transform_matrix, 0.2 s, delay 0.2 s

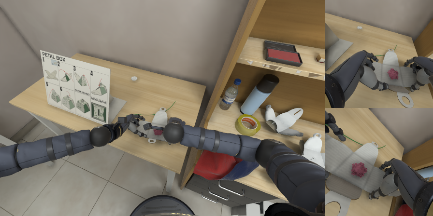R 464 -67 17, 0 0 -100, 96 -26 0, 60, tips 15 -6 124, 15 94 125, 7 43 69, -10 40 61, -21 39 55. L 481 69 56, 3 -71 -71, -99 -10 6, 55, tips 15 1 124, 15 -95 125, 6 -44 74, -10 -40 66, -21 -39 60. Base. Head -3 52. Camera 125 -4 652, 62 -3 -79, -5 -100 0
right matrix: 0.263 0.965 0.000 0.464 0.965 -0.263 0.000 -0.067 0.000 -0.001 -1.000 0.017; gripper: 0.060; thumb: 0.015 -0.006 0.124; index: 0.015 0.094 0.125; middle: 0.007 0.043 0.069; ring: -0.010 0.040 0.061; little: -0.021 0.039 0.055
left matrix: 0.118 -0.993 0.029 0.481 -0.700 -0.104 -0.706 0.069 0.704 0.063 -0.707 0.056; gripper: 0.055; thumb: 0.015 0.001 0.124; index: 0.015 -0.095 0.125; middle: 0.006 -0.044 0.074; ring: -0.010 -0.040 0.066; little: -0.021 -0.039 0.060
base: 0.000 0.000 0.000
head: -0.051 0.906

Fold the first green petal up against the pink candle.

right matrix: 0.229 0.973 0.000 0.464 0.973 -0.229 0.000 -0.070 0.000 0.000 -1.000 0.017; gripper: 0.045; thumb: 0.016 0.001 0.126; index: 0.015 0.088 0.127; middle: 0.007 0.043 0.065; ring: -0.010 0.041 0.059; little: -0.021 0.040 0.053
left matrix: 0.155 -0.987 -0.028 0.489 -0.713 -0.092 -0.695 0.066 0.683 0.128 -0.719 0.058; gripper: 0.060; thumb: 0.015 0.004 0.124; index: 0.015 -0.098 0.125; middle: 0.006 -0.044 0.073
head: -0.052 0.905
